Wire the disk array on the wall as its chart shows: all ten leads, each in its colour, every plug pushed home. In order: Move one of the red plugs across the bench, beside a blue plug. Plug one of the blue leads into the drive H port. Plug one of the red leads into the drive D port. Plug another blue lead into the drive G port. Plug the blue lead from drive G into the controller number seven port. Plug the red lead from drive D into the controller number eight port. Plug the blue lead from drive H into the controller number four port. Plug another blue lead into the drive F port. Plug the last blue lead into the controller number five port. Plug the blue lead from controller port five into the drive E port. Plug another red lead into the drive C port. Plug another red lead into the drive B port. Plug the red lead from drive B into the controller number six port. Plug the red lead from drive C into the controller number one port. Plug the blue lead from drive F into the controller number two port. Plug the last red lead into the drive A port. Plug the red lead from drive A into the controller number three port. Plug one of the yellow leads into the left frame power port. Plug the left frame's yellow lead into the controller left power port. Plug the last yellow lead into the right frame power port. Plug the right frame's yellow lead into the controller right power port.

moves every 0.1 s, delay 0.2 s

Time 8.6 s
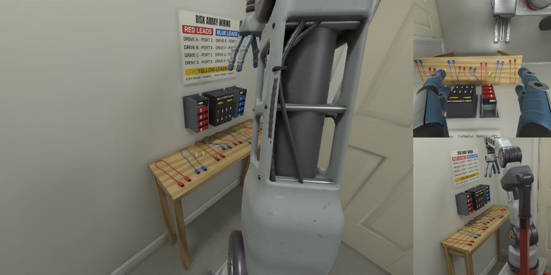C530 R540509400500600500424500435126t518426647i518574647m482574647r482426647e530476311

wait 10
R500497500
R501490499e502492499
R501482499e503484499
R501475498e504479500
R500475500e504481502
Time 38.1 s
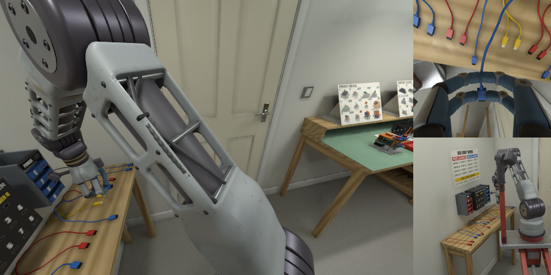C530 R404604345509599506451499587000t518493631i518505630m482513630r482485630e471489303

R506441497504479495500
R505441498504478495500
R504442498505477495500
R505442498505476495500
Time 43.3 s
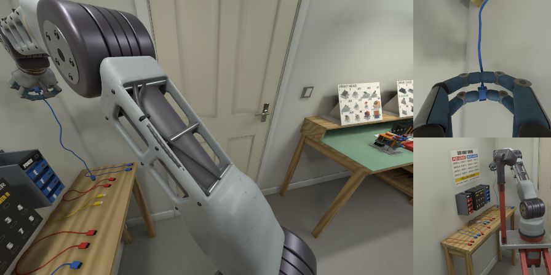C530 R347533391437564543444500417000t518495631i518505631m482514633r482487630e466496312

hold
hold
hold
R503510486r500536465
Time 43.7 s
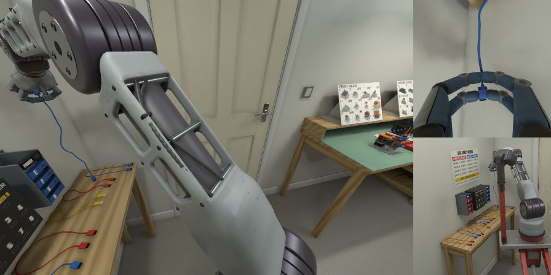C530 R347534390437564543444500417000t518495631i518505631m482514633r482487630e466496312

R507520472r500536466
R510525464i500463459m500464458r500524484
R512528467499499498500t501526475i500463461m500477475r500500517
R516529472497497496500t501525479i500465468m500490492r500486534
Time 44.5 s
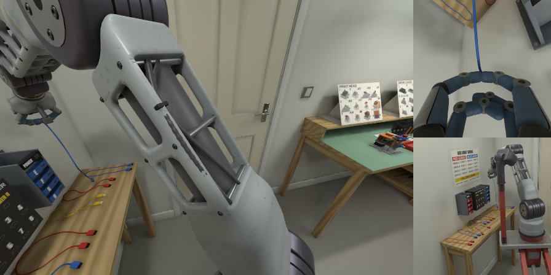C530 R356551372438569538448500415000t518495632i518504632m482492625r482521599e475487303

R532531499494490487500t501527475i500464463m500484479r500491526
R533532501494490487500t500529471i500462458m500481476r500493525
R533532501494489486500t500530470i500462456m500480475r500494525
R532531501495489486500
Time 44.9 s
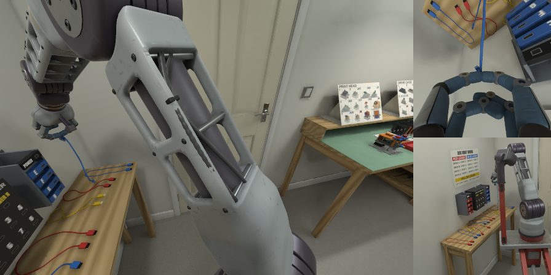C530 R371566370448583522462500408000t518496633i518505632m482491624r482521599e478486306

R532532500495490486500
R532532500496490486500
R532532501497489486500
R530530500498489486500
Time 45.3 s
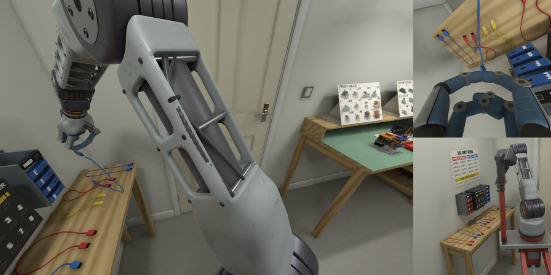C530 R383578370461591510474500403000t519496632i518505632m482491624r482521599e478488310

R519520500498493491500t499500499i500499499m500514507r500472532
R507507500
R501500500500500499500
Rt500506495i500492495m500497495r500488512
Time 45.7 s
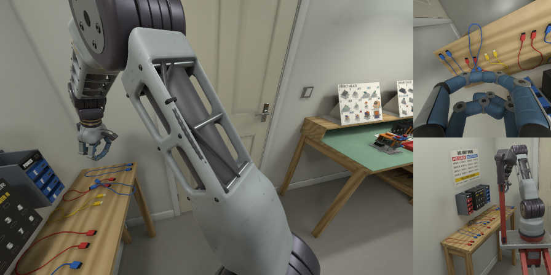C530 R394588370474596503486500401000t519495633i518506632m482499630r482516608e477490313

Rt500517485i500475479m500474476r500510496
Rr500513494
Rt500513490i500481485m500478481r500508498
Rt500505496i500491494m500494494r500492512
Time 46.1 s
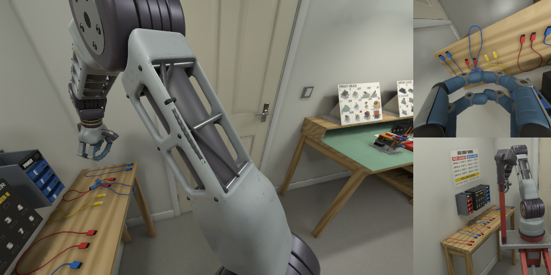C530 R394588370475597504486500401000t518496631i518505631m482505633r482505619e477490313

Rt500502497i500495496m500498497r500487514
Rt500501498i500497497m500500497r500486514
Rt500500499i500499499m500502498r500486513
Ri500499499m500500497r500488511
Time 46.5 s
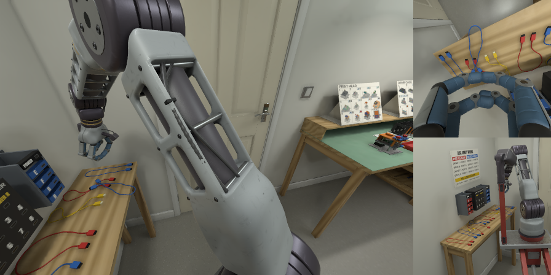C530 R394588370475597504486500401000t518494630i518506630m482502631r482509617e477490313

R501503501500503500500t500498499i500501499m500499496r500488510
R502507501500508499500t500492500i500508500m500504497r500485510
R504516503499517498500t500487501i500514501m500509497r500482509
R505525505499527497500t500489500m500508497r500485505
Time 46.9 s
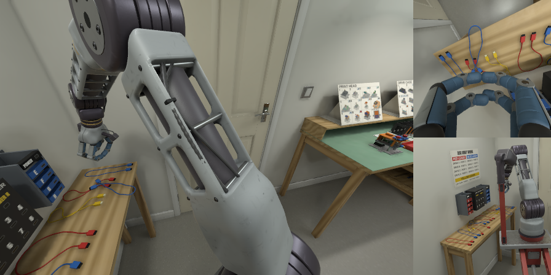C530 R394589370475597505481500402002t518490630i518508629m482510633r482497625e477490313

R506534507498536496500t500494500r500492502
R506538508497542495500t500499500i500502500
R506541509496545495500
R505541510496546496500t500501500i500499500r500499500
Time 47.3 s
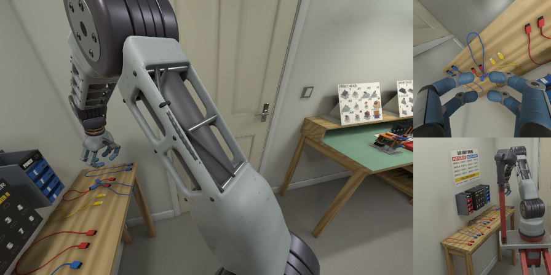C530 R396600372483598511445499416024t518480631i518520631m482517630r482483630e472494315

R505541512495546497500t500501500
R504541513495546498500
R499539513494546498500t500501500
R492533511492545499500t500501500i500499500
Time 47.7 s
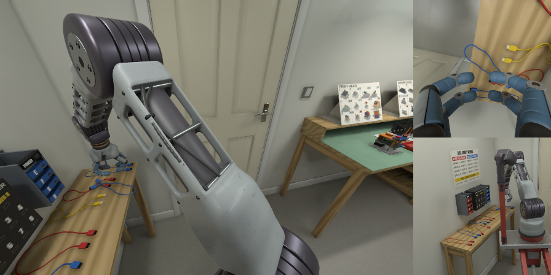C530 R399617377496599511406500467022t518481631i518519631m482518630r482482631e463505322

R481525510490545501500
R469516508489545503500
R459510506489543506500
R455508505490541508500
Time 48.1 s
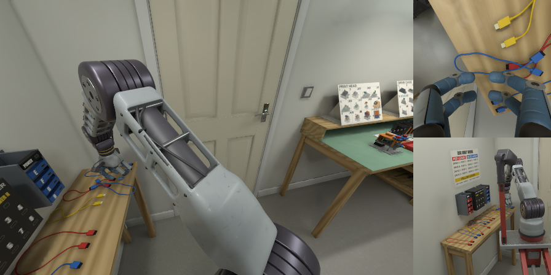C530 R394629381500600499405500531021t518482631i518518631m482518630r482482631e456520331

R459510505491535508500
R465514505493527506500
R475514505497516505500
R485513503499508503500
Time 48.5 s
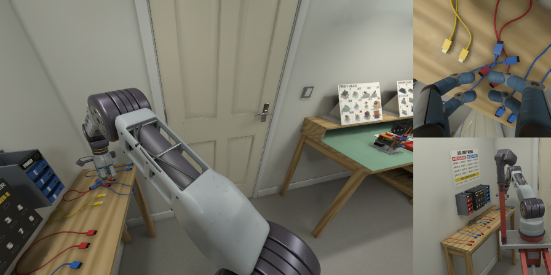C530 R377633383488599488435501576020t518482631i518518631m482518630r482482631e450534336

R493507501
hold
R499500500
hold
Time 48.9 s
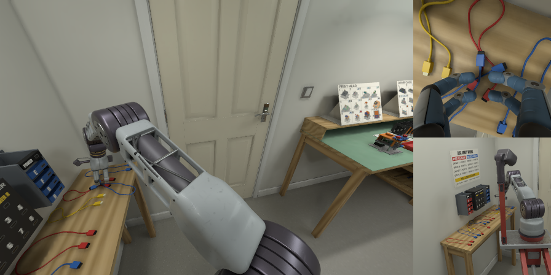C530 R371638384483598488444501583020t518482631i518518631m482518630r482482631e448539336

hold
hold
R499497499501495499500
R497494497502489498500
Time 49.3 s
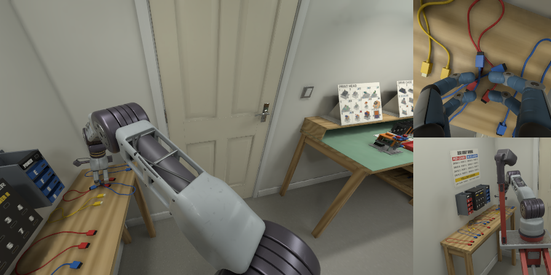C530 R371638384483598488444500583020t518482631i518518631m482518630r482482631e448539336

R495492493503479497500
R494491491505470496500
R494492489506461495500
R495494489507455496500
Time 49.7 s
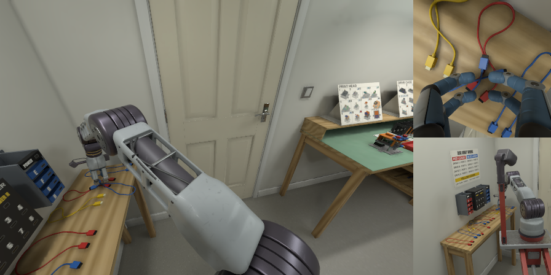C530 R369635382490599489423499564020t518482631i518518631m482518630r482482631e446541334

R496497491507453497500
R496497492508453499500
R497499493508453500500
R498499493508453501500
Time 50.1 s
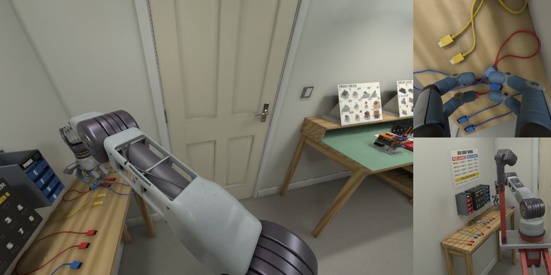C530 R367633378499600498400499496020t518482631i518518631m482518630r482482631e442542330

R497500495507452502500
R496500496506452503500
R494501497505452504500
R493501497504453504500
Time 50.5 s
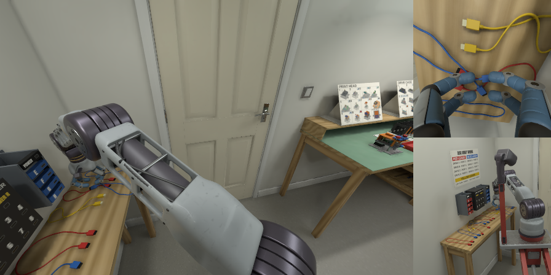C530 R366633376495600506425500433020t518482631i518518631m482518630r482482631e443535326

R492502497503453504500
R490503497502452504500
R488503498501452505500
R487504499500453505500
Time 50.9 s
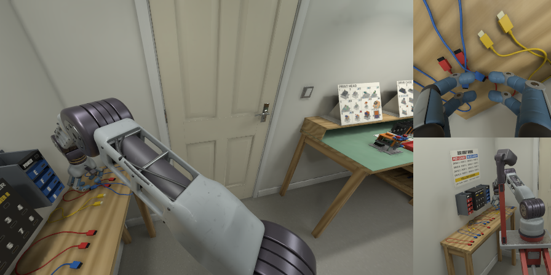C530 R362634375487599503476500403020t518482631i518518631m482518630r482482631e444533326

R488503499499457504500
R489503499499462503500
R492502499499473503500
R494502499499483502500
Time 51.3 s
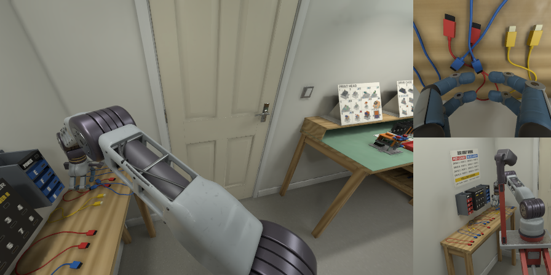C530 R357635374482598493536500407020t518482631i518518631m482518630r482482631e442541329

R497500499500492501500
hold
hold
R500501500
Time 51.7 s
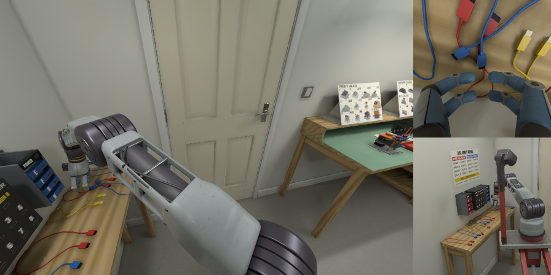C530 R356635374482598490550500414020t518482631i518518631m482518630r482482631e442544330

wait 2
R504502502502500496500
R509505505505500490500
R515509509510500483500
R519512512513500478500
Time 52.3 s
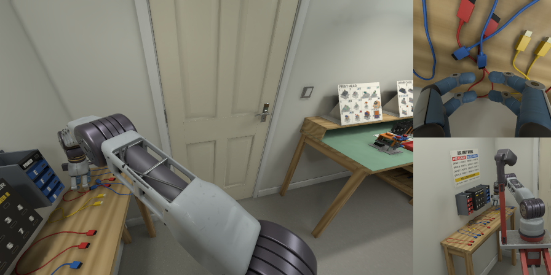C530 R357636374485599491550500414020t518482631i518518631m482518630r482482631e440546329

R518514512512500480500
R515514509509500485500
R510510506505500492500
R505507502502500496500
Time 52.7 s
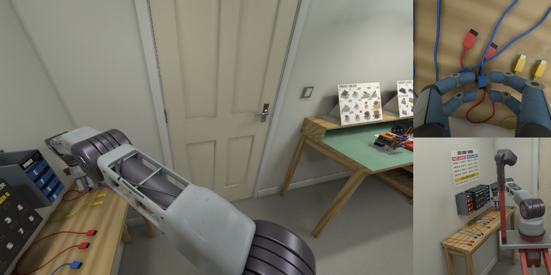C530 R365641379512599506550500414020t518482631i518518631m482518630r482482631e436558327

R502503501
R501502500
hold
hold
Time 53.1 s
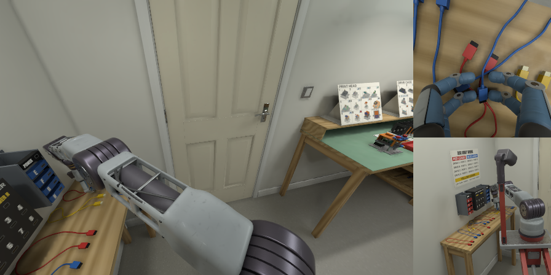C530 R367643380517598509550499414020t518482631i518518631m482518630r482482631e435561327

Rt500502500i500498500m500498500r500502500
Rt500505500i500495500m500495500r500505500
Ri500495500r500505500
Rt500504500i500496500m500496500r500504500
Rt500504497i500491495m500491495r500510495
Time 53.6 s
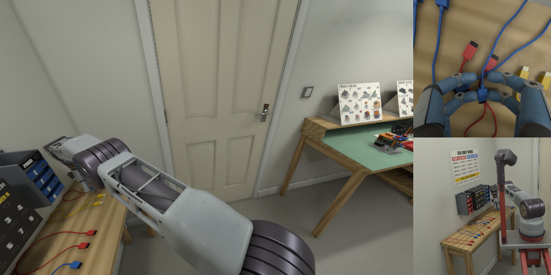C530 R367643380517598509550500414013t518486631i518514631m482515631r482485631e435561327

Ri500493495r500508495
R500500500m500492495
R503496499500500501500m500491495r500507496
R507492496500501502500i500499500m500490494r500508496
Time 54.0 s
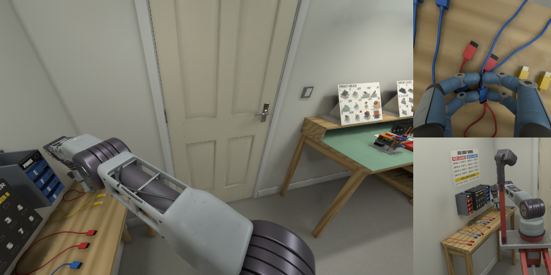C530 R367643380517598509550500414001t518490628i518507626m482515631r482487630e435561327

R515487490499503503500t500501499i500498499m500489493r500509495
R523487484498506503500i500498499
R530488478498508503500t500498503i500506504m500497499r500501501
R533493474498509503500i500506505r500501502
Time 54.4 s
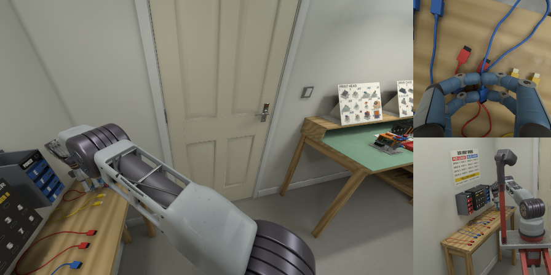C530 R372639376514599508547500412000t518491627i518505625m482515631r482488629e439543326

R533497470499510502500m500496499
R531500468499511502500m500495499
R529502466499512501500i500501501
R528503466499512500500m500495498
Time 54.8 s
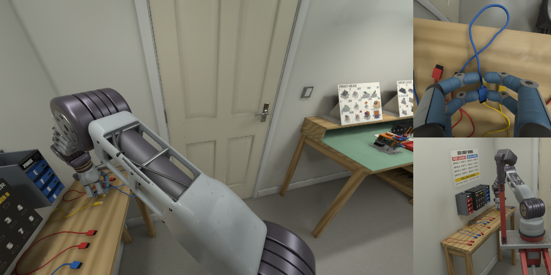C530 R385637364511599505534501406007t518488630i518511630m482514632r482486632e447523321

R525506465499511500500r500503499
R522509466500509499500r500504499
R517511471500507499500m500495497r500504498
R512513478500505499500m500494497
